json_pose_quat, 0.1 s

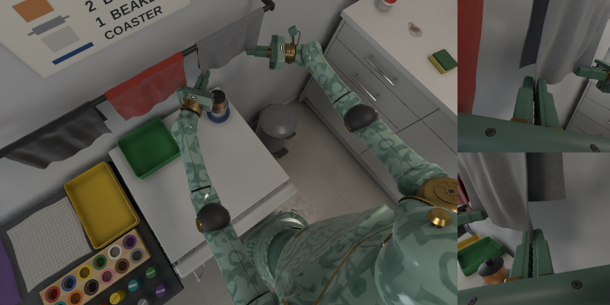R 751 -214 1091, 64 77 -1, 77 -64 -1, 2. L 751 -26 1102, 62 -78 0, -78 -62 1, 4. Base. Camera 299 198 1795, 25 -18 -95, -57 -82 0
{"right": {"position": [0.751, -0.214, 1.091], "rotation": [0.299, -0.644, -0.298, -0.638], "gripper": 0.002}, "left": {"position": [0.751, -0.026, 1.102], "rotation": [0.310, 0.637, -0.305, 0.637], "gripper": 0.004}, "base": [0.000, 0.000, 0.000]}

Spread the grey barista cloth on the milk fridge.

{"right": {"rotation": [0.299, -0.644, -0.299, -0.638], "gripper": 0.000}, "left": {"rotation": [0.311, 0.635, -0.303, 0.638]}}
